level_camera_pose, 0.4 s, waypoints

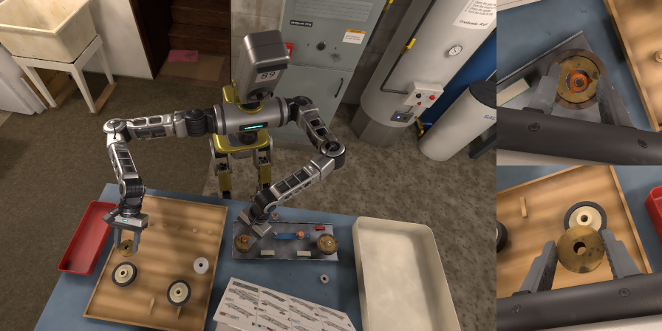R -365 889 249, -15 71 -69, -98 0 21, 52. L 37 931 295, -29 91 -31, -72 0 69, 42. Base. Camera 1014, 4 83 55, 100 -5 0
R409722312485571431402500521052 L509733324471591469428500569042 B500500500

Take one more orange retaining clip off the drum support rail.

R379722309463571439414500552042
